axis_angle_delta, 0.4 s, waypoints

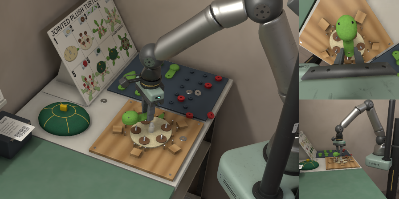R 321 372 82, 0 0 -100, 100 7 0, 27. Base. Camera -821 904 1104, 72 -34 -61, -38 -92 6

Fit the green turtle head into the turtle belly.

position: -4.4 2.8 -0.8; rotation: 0.00 -0.01 1.00 33.1; gripper: 0.0
base: 0.0 0.0 0.0
